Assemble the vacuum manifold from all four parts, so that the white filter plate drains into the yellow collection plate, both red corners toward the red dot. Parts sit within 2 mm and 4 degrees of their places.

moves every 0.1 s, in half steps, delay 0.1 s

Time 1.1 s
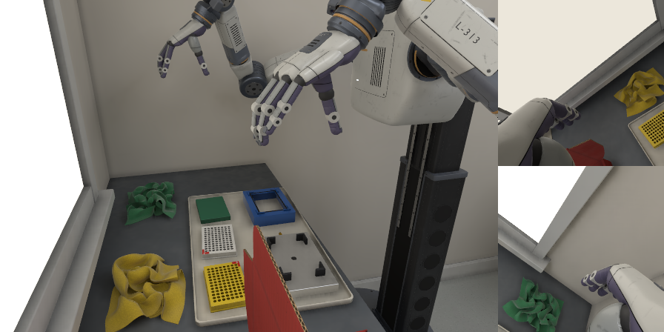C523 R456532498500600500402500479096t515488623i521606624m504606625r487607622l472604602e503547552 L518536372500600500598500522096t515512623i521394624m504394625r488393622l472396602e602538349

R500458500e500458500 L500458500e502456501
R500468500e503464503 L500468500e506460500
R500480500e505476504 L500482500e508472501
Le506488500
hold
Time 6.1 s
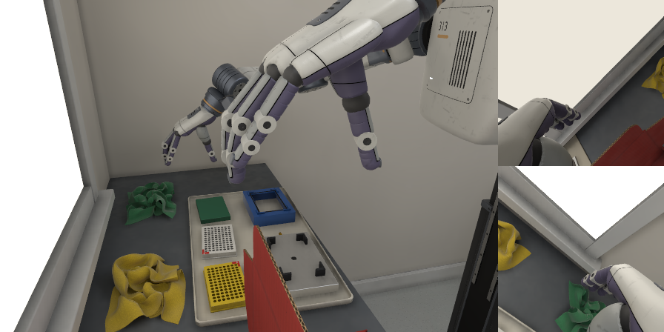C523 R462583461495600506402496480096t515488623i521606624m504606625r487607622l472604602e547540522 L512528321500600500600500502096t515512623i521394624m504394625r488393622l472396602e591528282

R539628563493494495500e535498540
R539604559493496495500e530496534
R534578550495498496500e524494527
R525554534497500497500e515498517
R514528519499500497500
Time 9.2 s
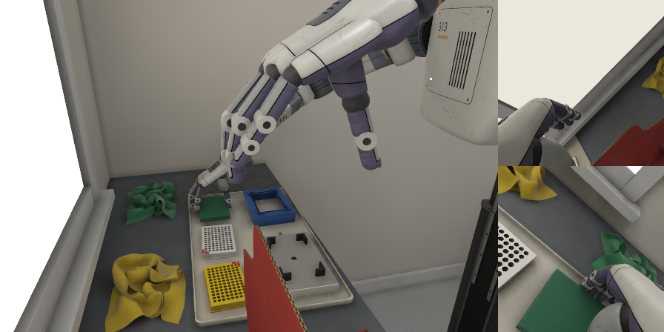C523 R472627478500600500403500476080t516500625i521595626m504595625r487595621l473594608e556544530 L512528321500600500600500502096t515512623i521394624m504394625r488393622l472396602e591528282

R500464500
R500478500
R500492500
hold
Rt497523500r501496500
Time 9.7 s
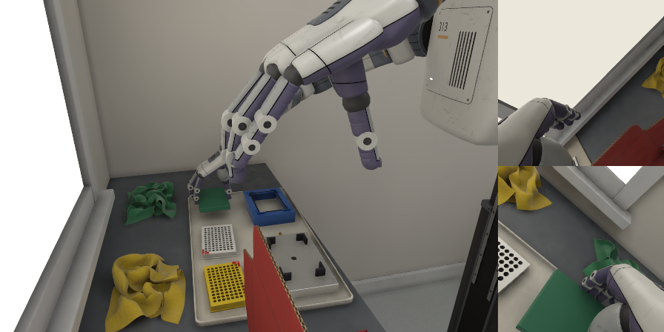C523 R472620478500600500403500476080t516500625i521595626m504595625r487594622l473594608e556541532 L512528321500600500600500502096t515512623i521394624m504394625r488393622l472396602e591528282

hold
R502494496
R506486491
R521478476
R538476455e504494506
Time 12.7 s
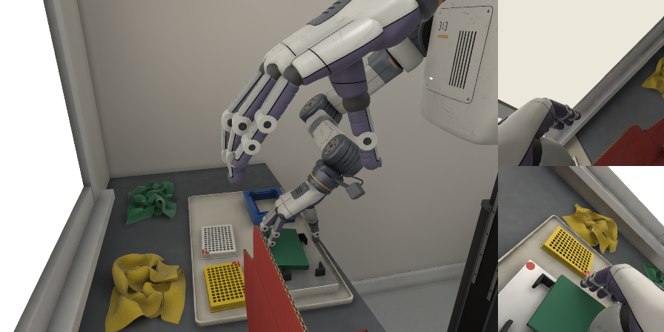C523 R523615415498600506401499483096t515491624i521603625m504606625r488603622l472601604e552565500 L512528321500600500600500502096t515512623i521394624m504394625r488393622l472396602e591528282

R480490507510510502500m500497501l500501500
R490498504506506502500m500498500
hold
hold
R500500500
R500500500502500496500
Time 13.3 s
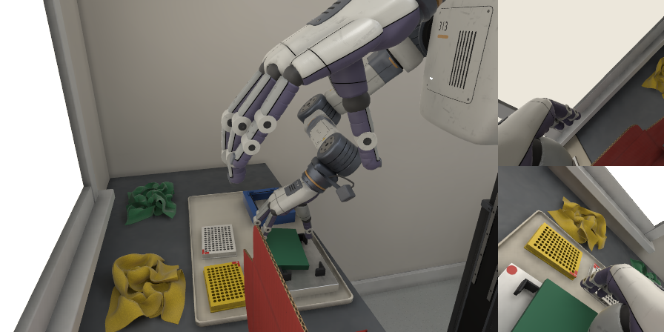C523 R519613416497599512401498490096t515491624i521603625m504603625r488604622l472602603e550565497 L512528321500600500600500502096t515512623i521394624m504394625r488393622l472396602e591528282

R498500499500500494500
R499500497500500494500
R500504500500500494500
R499514502
R500524504
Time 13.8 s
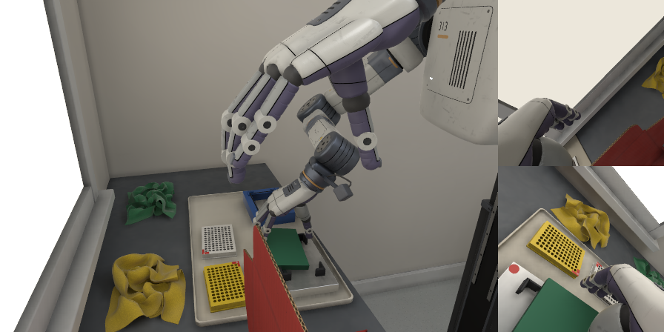C523 R519613416501599513401502490096t515491624i521603625m504603625r488604622l472602604e550565496 L512528321500600500600500502096t515512623i521394624m504394625r488393622l472396602e591528282

R500528504
R501524503
R499516502
R501512503e497498501
hold
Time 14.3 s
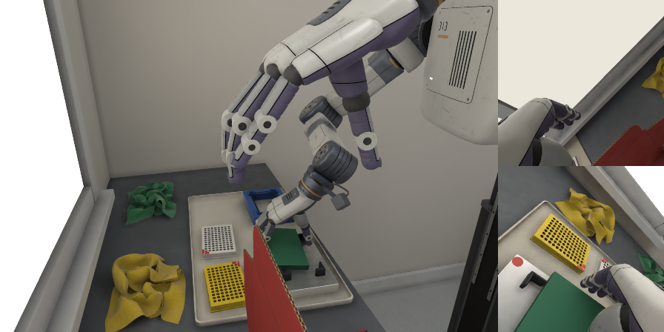C523 R519619417502599513401503490096t515491624i521603625m504603625r488604622l472602604e552566497 L512528321500600500600500502096t515512623i521394624m504394625r488393622l472396602e591528282

R500502500
hold
Rt500507501i500490500m500489500r500489500l501492504
hold
Rt500506500i500492499m500495500l500496502
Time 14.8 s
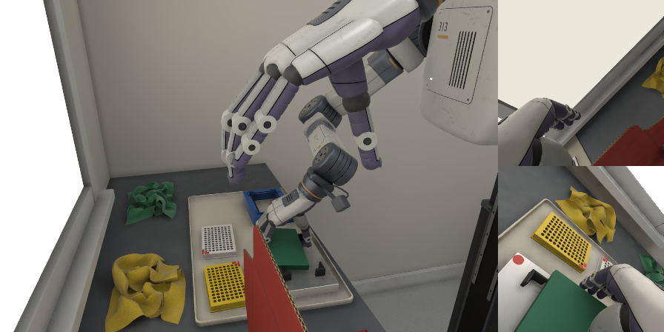C523 R519619417502599513401503490092t515493624i521599626m504600625r488601622l472600604e551566497 L512528321500600500600500502096t515512623i521394624m504394625r488393622l472396602e591528282

Rt500504500i500504500r500497500l500497501
Rt500504500i500506500m500501500
Ri500496500m500498500
Rt500511501i500488500m500495500r500499500
Rt501520501i500484500m500493500r500498500
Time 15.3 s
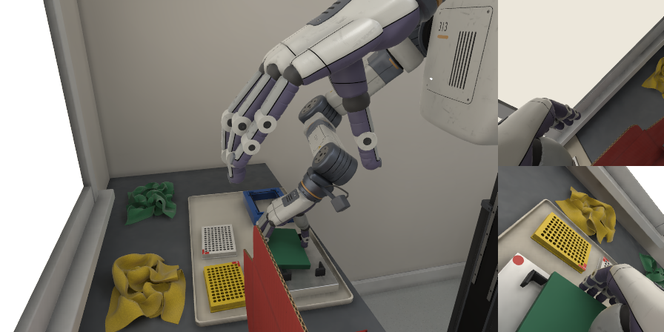C523 R519619417502599513401503490077t515502625i521593626m504594625r488593622l473593608e551566497 L512528321500600500600500502096t515512623i521394624m504394625r488393622l472396602e591528282

Rt501522500i500486500m500493500r500497500l500496502
Rt500492499i500503500m500501500r500499500l500499501
Rt500486498i500505500m500502500r500501500l500501500
Rt500482498i500506500
Rt500494499i500502500
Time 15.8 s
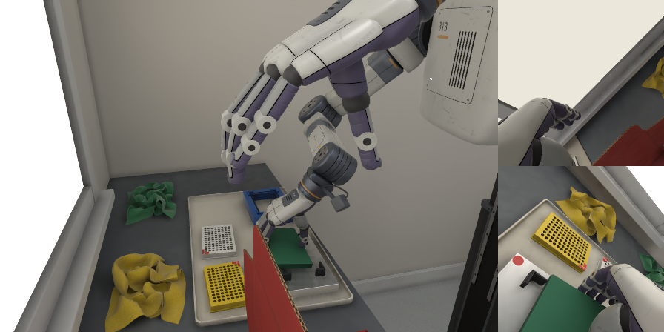C523 R519619417502599513401503490073t515504625i521591626m504592625r488592622l473592608e551566497 L512528321500600500600500502096t515512623i521394624m504394625r488393622l472396602e591528282

Rt500501500
Ri500499500
Rt500495501i500506500m500507500r499506500l500506497
Rt500487499i500510499m500515499r500511499l500508496
Rm500513500
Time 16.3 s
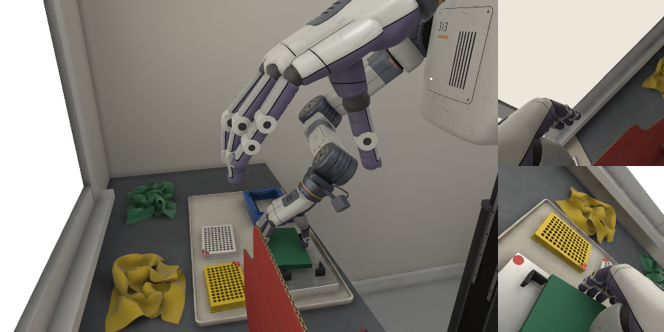C523 R519619417502599513401503490084t515498625i521596626m504596626r487596622l473595607e551566497 L512528321500600500600500502096t515512623i521394624m504394625r488393622l472396602e591528282

Ri500505499m500506500r500507500l499506497
Ri500504499l499506497
hold
Ri500501500
hold
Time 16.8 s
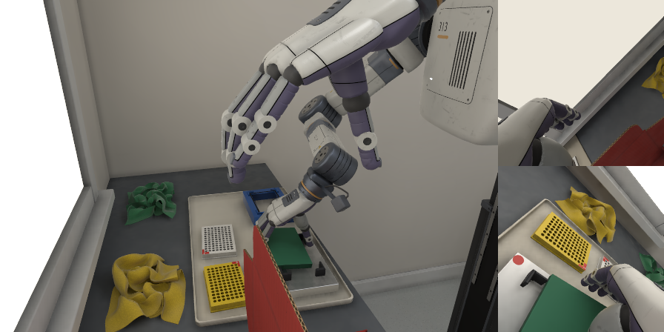C523 R519619417502599513401503490096t515489623i521605624m504606625r487606622l472603603e551566497 L512528321500600500600500502096t515512623i521394624m504394625r488393622l472396602e591528282

hold
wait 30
R504502502499494508500
R507504503496490516500
R511506505495488517500
R509506506495488517500t500502501i500498501m500497500r500498500l500499501
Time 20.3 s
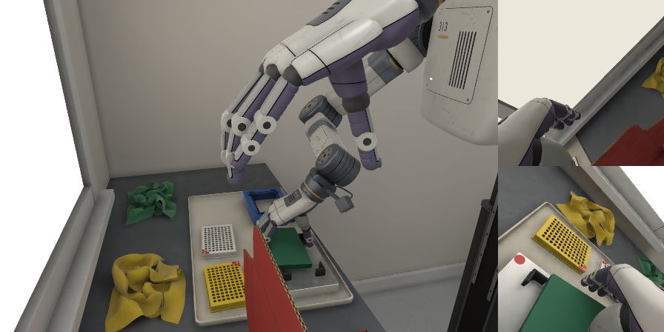C523 R520620417496599512401498486096t515489623i521605624m504606625r487606622l472603603e552566499 L512528321500600500600500502096t515512623i521394624m504394625r488393622l472396602e591528282

R507506505497490514500
R503504503498494510500
R502502501
hold
hold
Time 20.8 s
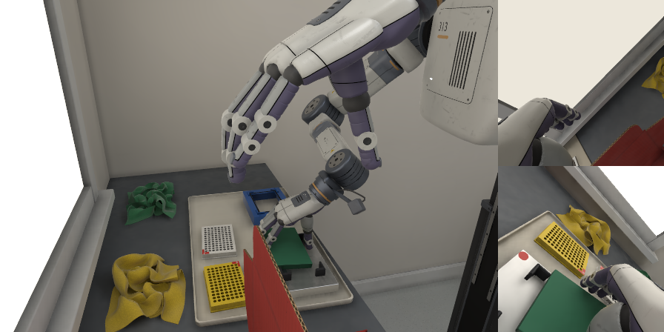C523 R521621418485599509403487480096t515490624i521603625m504603625r487604622l472602603e555566502 L512528321500600500600500502096t515512623i521394624m504394625r488393622l472396602e591528282

Rt500507500i500496500m500494500r500495500l500498501
Rt500511500i500490500m500489500r500488500l500493504
Rt500507501i500495500m500501500r500494500l500496502
Rt500505501i500500501m500501500r500498500l500497502
Rt500514502i499495502m500499500r500498500
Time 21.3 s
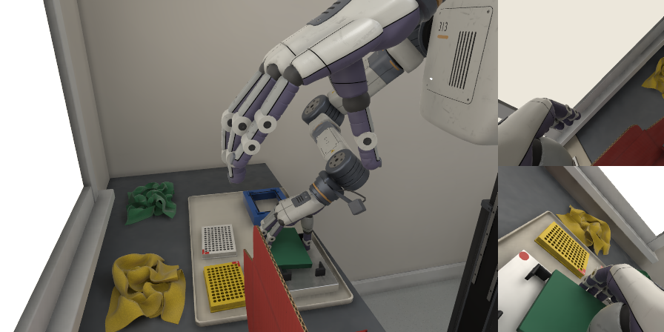C523 R521621418485599509403487480084t515498625i521596625m504597625r487596622l472597606e555567502 L512528321500600500600500502096t515512623i521394624m504394625r488393622l472396602e591528282

Rt501525501i499489502m500493500r500497500
Rr500496500
Rt500523500i500487501m500494500r500495500l500501500
Rl500501500
Rt499522500
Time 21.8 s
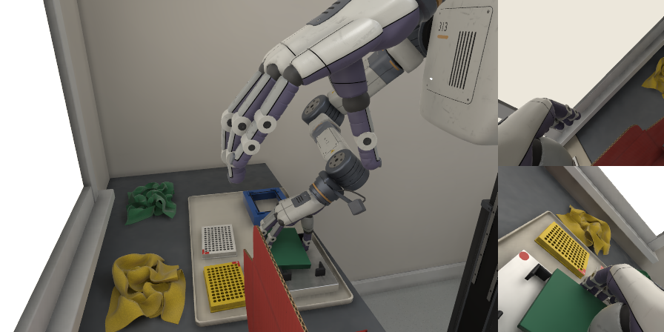C523 R521621418485599509403487480081t516501626i521597626m504597625r487596621l472596607e555567502 L512528321500600500600500502096t515512623i521394624m504394625r488393622l472396602e591528282

Rr501494501l500499500
hold
R500494500
R500488500
R500478500t498523500r500496500
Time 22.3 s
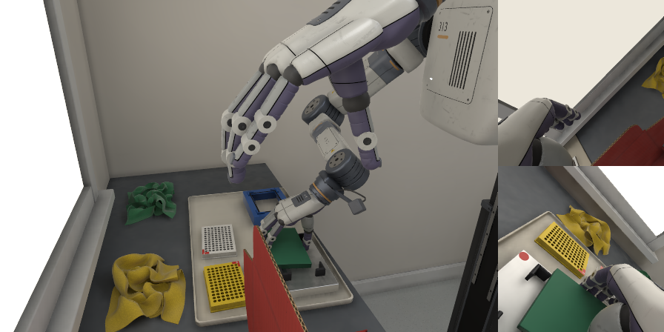C523 R521620418485599509403487480080t516501626i521596626m504596625r487596622l473592608e555566502 L512528321500600500600500502096t515512623i521394624m504394625r488393622l472396602e591528282

R500468500
R500464500
R500466500e488486504
R500476500
hold
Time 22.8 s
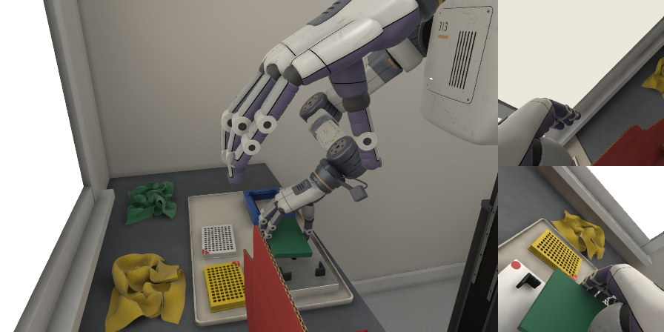C523 R521613418485599508403487480080t515501626i521596626m504597625r487596621l473591608e553565503 L512528321500600500600500502096t515512623i521394624m504394625r488393622l472396602e591528282

R500496500
hold
hold
R503504497497500497500
R507510492497500492500
R514518486493500486500
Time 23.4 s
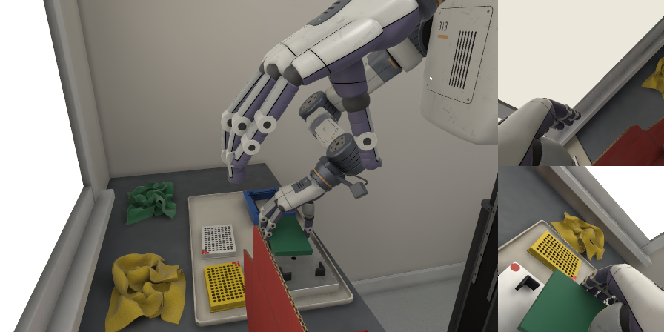C523 R521612418487599508403488480080t515501626i521596626m504597625r487596621l473592608e552564503 L512528321500600500600500502096t515512623i521394624m504394625r488393622l472396602e591528282

R519524480490500481500
R518522483490502483500
R513514488492502488500
R506506496
hold
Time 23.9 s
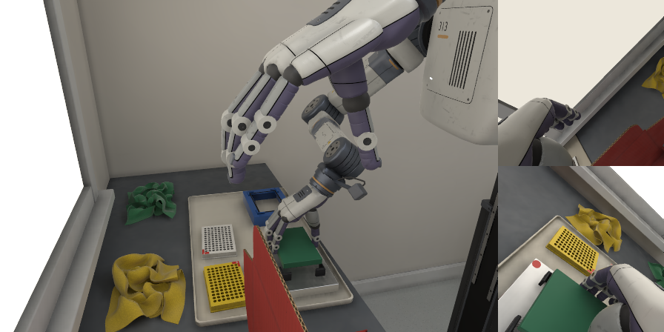C523 R525617414499600501402499481080t515501626i521596626m504597625r487596621l473592608e554566502 L512528321500600500600500502096t515512623i521394624m504394625r488393622l472396602e591528282

hold
R499500502
R499504502502500501500
R500508500
R500514500
R500516500
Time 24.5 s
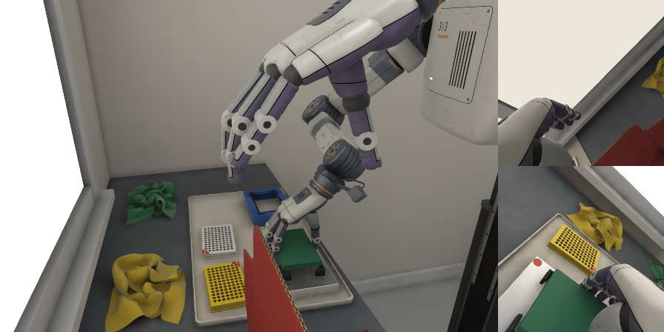C523 R525619414499600501402499481080t515501626i521596626m504597625r487596621l473592608e555567502 L512528321500600500600500502096t515512623i521394624m504394625r488393622l472396602e591528282

R502518501
R500518500
R500516500
R500512500e498498499
R500510500t500517500i500491501m500496500
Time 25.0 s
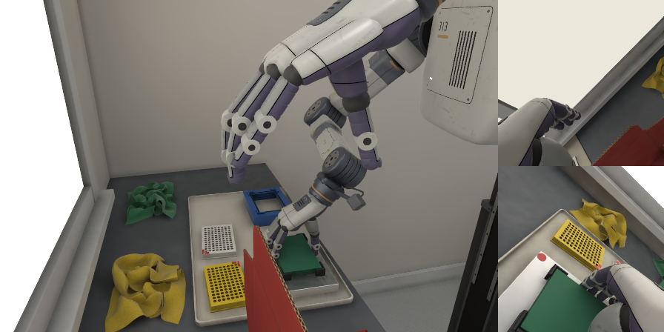C523 R525623414499600501402499481080t515501626i521596626m504597625r487596621l473592608e556568501 L512528321500600500600500502096t515512623i521394624m504394625r488393622l472396602e591528282

Rt500506500i500497500m500499500r500499500l500501500
R500502500t500499500i500501500m500501500r500501500
Rt500497500i500503500m500503500r500504500l500503499
Rt500497500i500501501m500504500r500504500l500504498
Ri500503500l500503499
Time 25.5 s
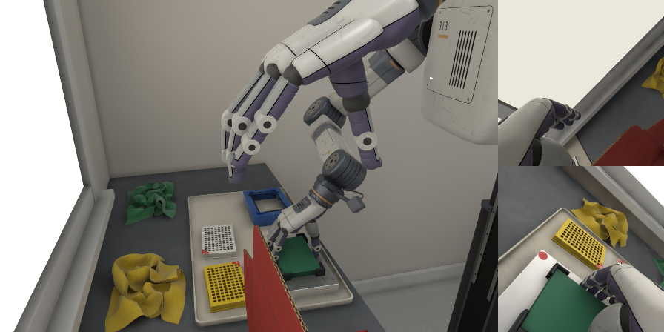C523 R525624414499600501402499481085t515498625i521598626m504598625r487598621l473593608e556568501 L512528321500600500600500502096t515512623i521394624m504394625r488393622l472396602e591528282

Rt500498500m500504500r500505500l500505498
Ri500501500r500504500
Rt500498500i500501500l499507496
Rt500497499
Rt500497499i500502499l499504498
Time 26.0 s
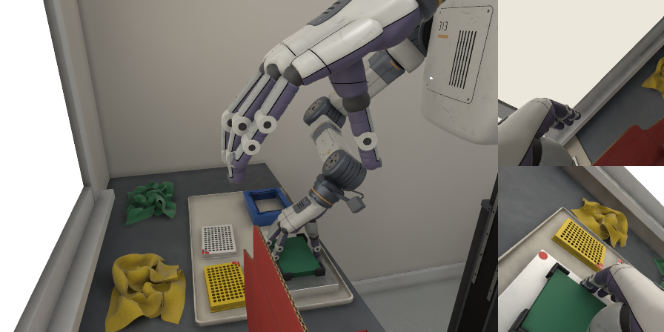C523 R525624414499600501402499481093t515494625i521601626m504603625r487604621l473599605e556568501 L512528321500600500600500502096t515512623i521394624m504394625r488393622l472396602e591528282

Rt500498499
hold
Rt500499500
R500494500i500502499m500499500r500498500l500499500
R500484500i500503499
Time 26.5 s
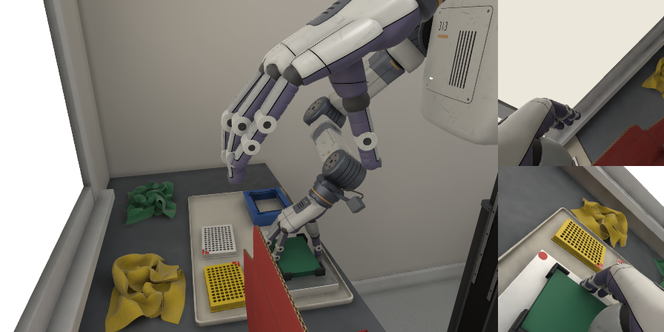C523 R525624414499600501402499481095t515491624i521600626m504603625r487604621l472603603e556568501 L512528321500600500600500502096t515512623i521394624m504394625r488393622l472396602e591528282

R491470496
R476458490l500498501
R456460480500498500500i500503499
R435474469e466478471
R418490462498498499500e464478462
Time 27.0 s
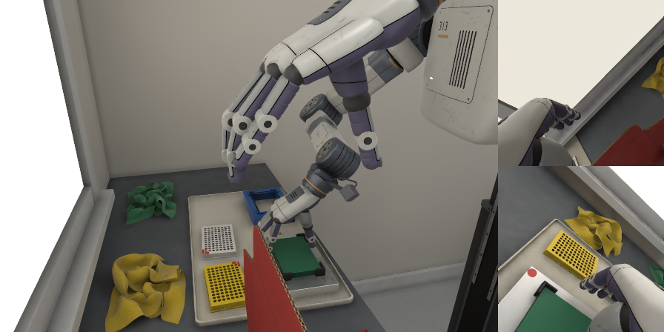C523 R521617412499600501402499481095t515491624i521600626m504602625r487602621l472600604e552565500 L512528321500600500600500502096t515512623i521394624m504394625r488393622l472396602e591528282

R411498459498496499500e464480455
R411502459e469482453
R409504459498496499500
R416512462
R424526465
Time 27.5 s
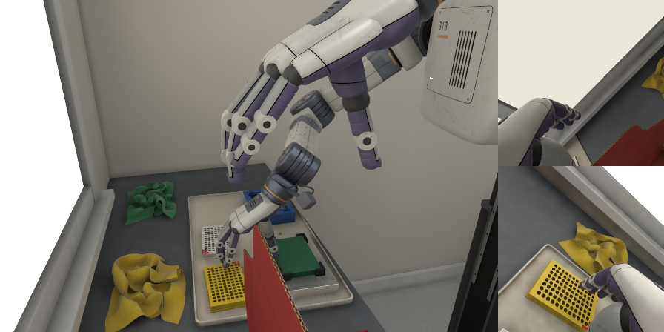C523 R497616401500600500402500478095t515491624i521600626m504602625r487602621l472599605e544560489 L512528321500600500600500502096t515512623i521394624m504394625r488393622l472396602e591528282

R443532475
R465526486499498502500
R483516493
hold
hold
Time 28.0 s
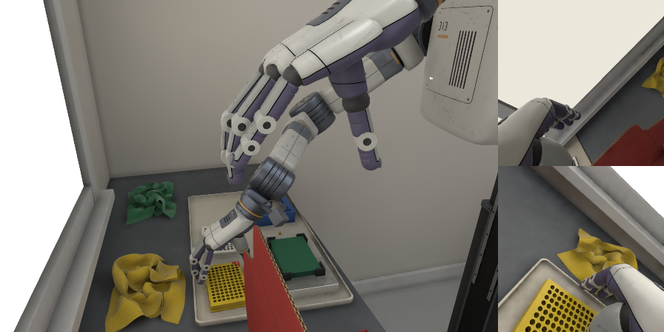C523 R486622397500600500403500477095t515491624i521600626m504602625r487602621l472599605e542560479 L512528321500600500600500502096t515512623i521394624m504394625r488393622l472396602e591528282

hold
hold
R500506500
R500512500
R502524501
R502530501t500503500i500500499m500497500r500498500
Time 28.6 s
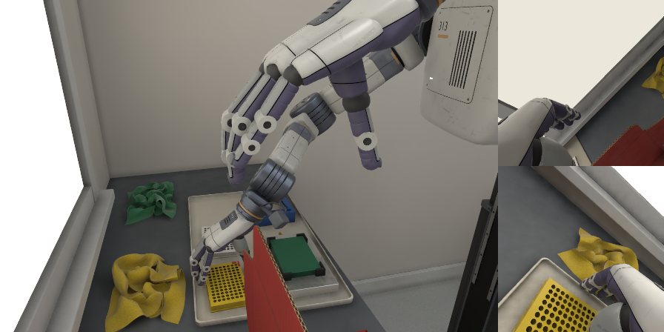C523 R486623397500600500403500477095t515491624i521600626m504602625r487602621l472599605e543560478 L512528321500600500600500502096t515512623i521394624m504394625r488393622l472396602e591528282

R502528501t500507502i500501500m500498500e503504493
R500518500t500502500m500498500
R498508499500500500500t500507501i500502499m500498500
R500502500t500515502i500496501m500496501
Rt500499500i500503499m500499500
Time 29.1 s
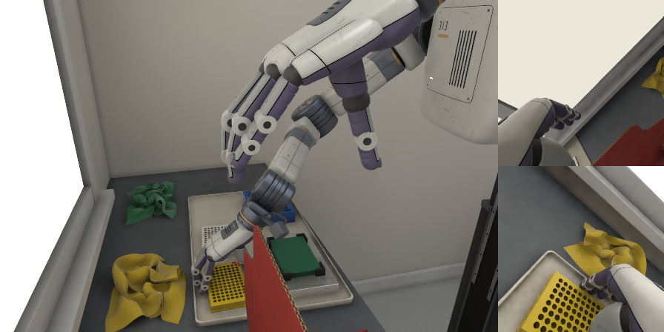C523 R487628396500600500403500477087t515497625i521599626m504600625r487601621l472599605e544561477 L512528321500600500600500502096t515512623i521394624m504394625r488393622l472396602e591528282

Rt500505501i500501500m500497500r500495500l500497502
Rt501515501i500493502m500495500
Rt501524500i500490502m500494500
R500496500m500494500
R500490500i500490502m500493500r501495501
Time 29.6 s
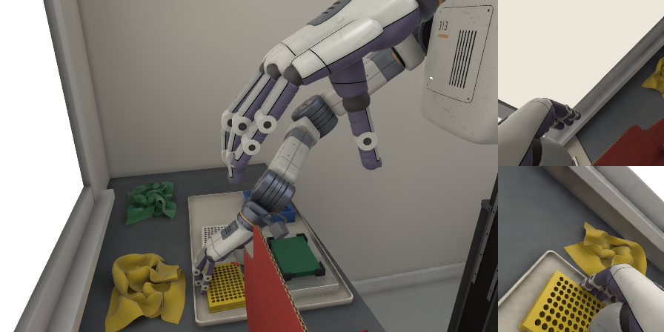C523 R487628397500600500403500477077t515504626i521597627m504596626r487597621l472597606e544561477 L512528321500600500600500502096t515512623i521394624m504394625r488393622l472396602e591528282

R500476500t500518499i500488502
R500464500
R500462500t499520500
R500466500t499522499m500493500r500497500l500499501
R500480500
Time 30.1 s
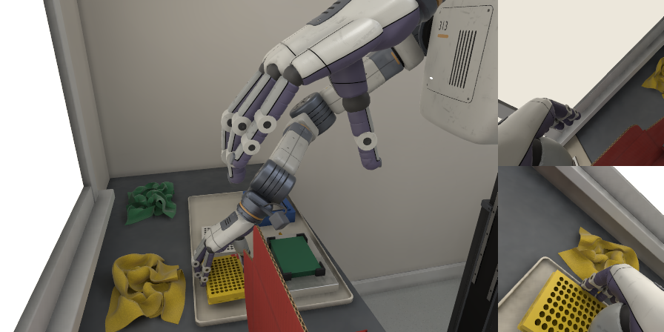C523 R486623397500600500403500477077t516504626i521596627m504595626r488595622l472596606e542560479 L512528321500600500600500502096t515512623i521394624m504394625r488393622l472396602e591528282

hold
hold
hold
R502492501500496500500
R506482502500488500500
R512476507500470500500
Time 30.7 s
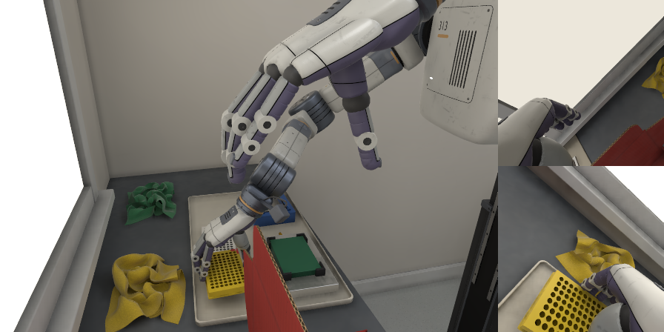C523 R487619397500600500403500476077t515504626i521596627m504595626r487596622l472595607e542559480 L512528321500600500600500502096t515512623i521394624m504394625r488393622l472396602e591528282

R521478511500450500500e486472555
R528486516500434500500e484464565
R531492519500422500500
R533498520501418498500
R536498519498416499500
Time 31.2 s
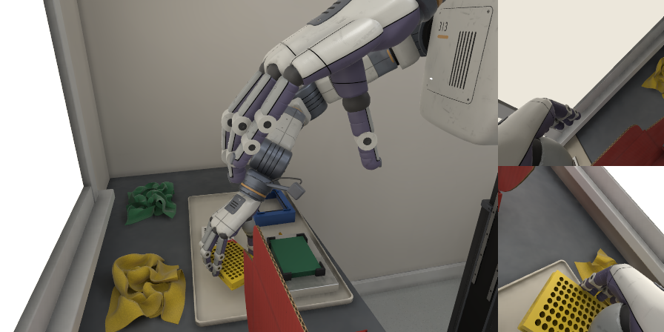C523 R492615400500600500423500437077t515504626i521596627m504595626r487596622l472595607e539552492 L512528321500600500600500502096t515512623i521394624m504394625r488393622l472396602e591528282

R534500518498420499500
R531500519498424499500
R529500518500424500500
R532500517500422500500
R534500518501420498500
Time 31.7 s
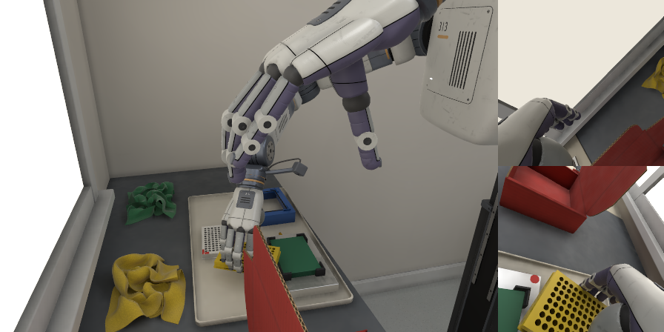C523 R500615404499600500474500403077t515504626i521596627m504595626r487596622l472595607e535542499 L512528321500600500600500502096t515512623i521394624m504394625r488393622l472396602e591528282

R534500516499418497500
R534500518498416499500
R534500518498416499500
R534500518500416500500e489498459
R534502518500416500500e486492454
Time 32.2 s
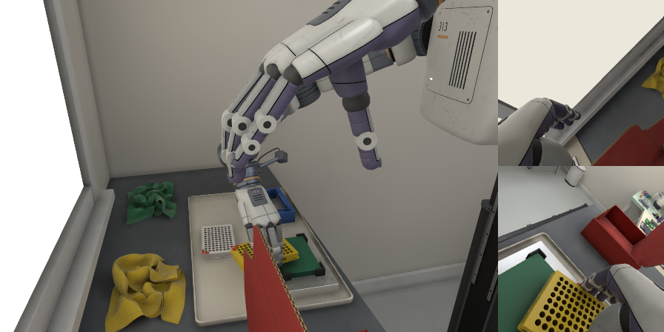C523 R509615409500600499549499413077t515504626i521596627m504595626r487596622l472595607e535544494 L512528321500600500600500502096t515512623i521394624m504394625r488393622l472396602e591528282

R534500518500418500500e485490451
R534500518503416499500e489488452
R534500518502416501500e487490452
R534502518502418501500e490490455
R532504517500424500500e492492460
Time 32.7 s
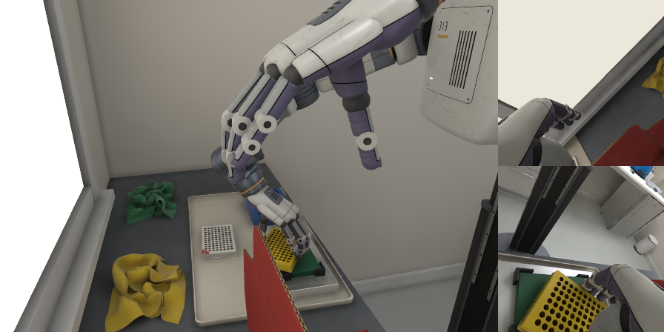C523 R517615413501600499594499467077t515504626i521596627m504595626r487596622l472595607e532542483 L512528321500600500600500502096t515512623i521394624m504394625r488393622l472396602e591528282

R526508515501432498500e495494464
R519510512501452498500
R510508506502472501500
R505504504502488501500
R502502501
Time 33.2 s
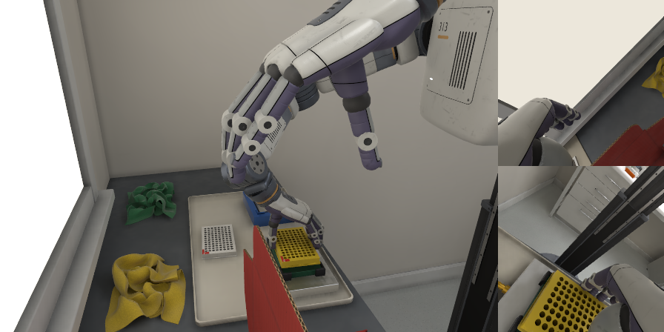C523 R523617416501600499599499517077t515504626i521596627m504595626r487596622l472595607e531541476 L512528321500600500600500502096t515512623i521394624m504394625r488393622l472396602e591528282

hold
hold
R501502498
R503504497
R503508497
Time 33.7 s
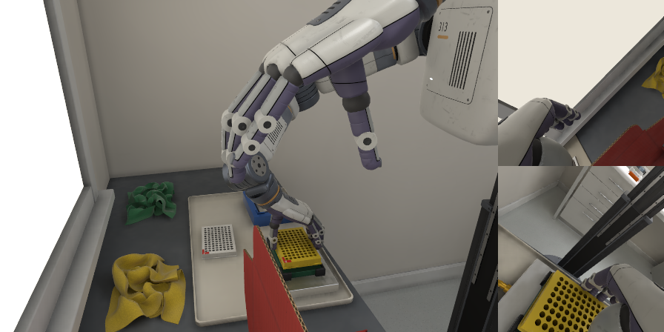C523 R524617416501600500598498518077t515504626i521596627m504595626r487596622l472595607e531541476 L512528321500600500600500502096t515512623i521394624m504394625r488393622l472396602e591528282

R501510498
R500510500
R500510500
R500508500
R500506500
